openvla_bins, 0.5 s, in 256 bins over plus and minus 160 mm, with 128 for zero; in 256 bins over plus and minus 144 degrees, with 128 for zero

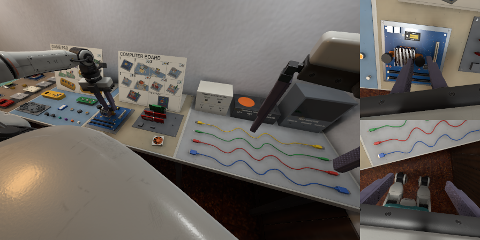R 220 42 232, 0 69 73, 79 44 -42, 128. L -378 -66 651, 0 69 73, 100 1 -2, 33. Head 38 46. Camera 494, 0 -69 -73

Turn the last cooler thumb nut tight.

128 128 128 128 128 128 255 128 128 128 128 89 87 65 128 128
